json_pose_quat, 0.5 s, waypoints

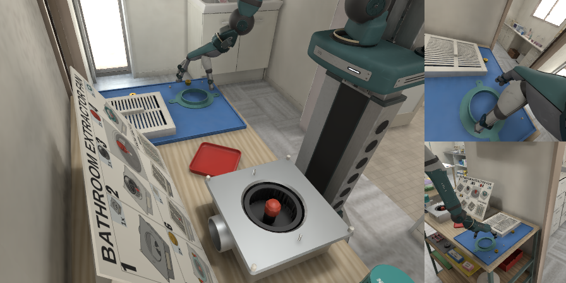R 495 -200 67, 22 19 -96, 65 -76 0, 96, tips 15 -12 123, 22 106 124, 4 107 125. Base. Camera 837 544 496, -38 -67 -64, -89 45 5
{"arm": {"position": [0.495, -0.200, 0.067], "rotation": [0.050, -0.927, -0.344, -0.139], "gripper": 0.096, "thumb": [0.015, -0.012, 0.123], "index": [0.022, 0.106, 0.124], "middle": [0.004, 0.107, 0.125]}, "base": [0.000, 0.000, 0.000]}

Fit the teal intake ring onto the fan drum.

{"arm": {"position": [0.496, -0.201, 0.028], "rotation": [0.054, -0.928, -0.340, -0.142], "thumb": [0.016, -0.013, 0.124]}, "base": [0.001, 0.000, 0.000]}
